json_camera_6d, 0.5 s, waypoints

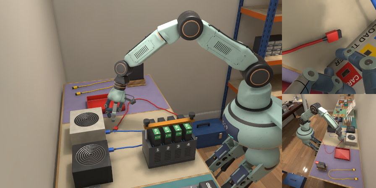R -140 111 1231, -24 93 29, -84 -5 -54, 31, tips 0 28 102, 24 7 149, -14 8 146. Base. Camera 757, -2 -87 -49
{"arm": {"position": [-0.140, 0.111, 1.231], "rotation": [0.488, 0.375, -0.788, -0.839, -0.047, -0.542], "gripper": 0.031, "thumb": [0.000, 0.028, 0.102], "index": [0.024, 0.007, 0.149], "middle": [-0.014, 0.008, 0.146]}, "base": [0.000, 0.000, 0.000]}

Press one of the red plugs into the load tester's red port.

{"arm": {"position": [-0.120, 0.120, 1.232], "rotation": [0.895, 0.201, -0.397, -0.429, 0.155, -0.890], "gripper": 0.026, "thumb": [0.000, 0.028, 0.102], "index": [0.015, 0.009, 0.146], "middle": [-0.015, 0.009, 0.146]}, "base": [0.000, 0.000, 0.000]}
